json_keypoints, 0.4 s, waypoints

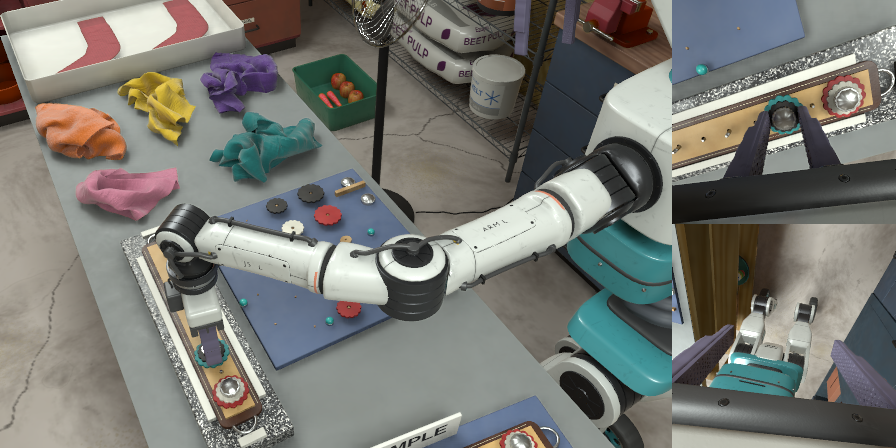R 425 -85 280, -29 12 -95, -2 -99 -12, 128. L 296 746 61, 0 0 -100, -97 26 0, 37. Base. Camera -301 909 923, 59 -40 -71, -56 -83 0
{"right": {"points": [460.1, -99.6, 393.8, 426.4, -11.7, 288.9, 423.6, -158.6, 271.0]}, "left": {"points": [295.9, 745.7, 180.9, 268.4, 753.4, 60.8, 323.7, 738.6, 60.9]}, "base": [0.0, 0.0, 0.000]}

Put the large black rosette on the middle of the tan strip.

{"right": {"points": [460.1, -99.4, 393.8, 426.4, -11.4, 288.9, 423.7, -158.3, 271.0]}, "left": {"points": [309.0, 728.9, 214.5, 267.1, 735.4, 94.4, 351.4, 722.9, 94.6]}}
